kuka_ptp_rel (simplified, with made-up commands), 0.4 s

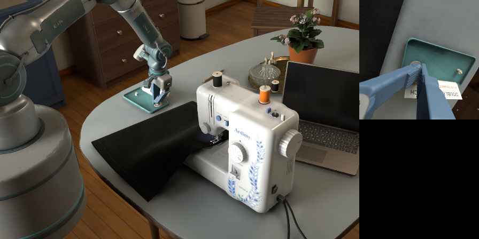R joints -7 70 78 23 30 -7, 658 129 768, 2 20 -98, 10 97 20, 0. Torso joints 286. Base. Camera -312 -979 1683, 58 59 -57, 68 -73 -7

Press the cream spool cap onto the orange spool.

PTP_REL {A1 -0.09, A2 -0.82, A3 0.47, A4 -0.20, A5 0.35, A6 0.35}
GRIP(20.0)
